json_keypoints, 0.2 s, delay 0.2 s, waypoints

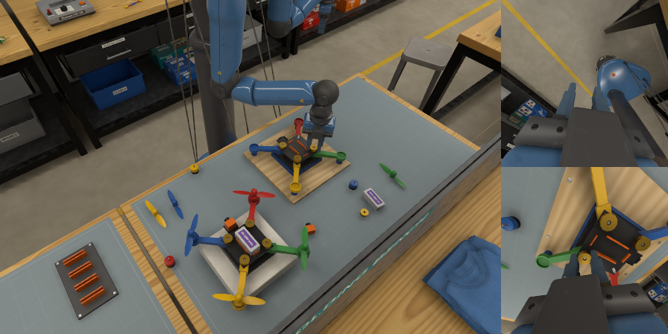R 350 -213 883, 0 0 -100, -98 -17 0, 24. L 191 480 910, 0 0 -100, 18 -98 0, 33. Base. Camera 437 -993 1720, -23 58 -78, 93 38 0
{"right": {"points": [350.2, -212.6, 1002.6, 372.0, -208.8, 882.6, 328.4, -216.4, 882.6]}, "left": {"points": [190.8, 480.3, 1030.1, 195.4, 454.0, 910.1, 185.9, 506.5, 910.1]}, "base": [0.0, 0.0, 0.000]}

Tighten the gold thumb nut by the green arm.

{"right": {"points": [350.4, -212.6, 1002.3, 363.9, -224.0, 882.3, 336.8, -201.1, 882.3]}, "left": {"points": [190.8, 480.3, 1030.1, 195.5, 454.0, 910.1, 185.9, 506.5, 910.1]}, "base": [0.0, 0.1, 0.000]}
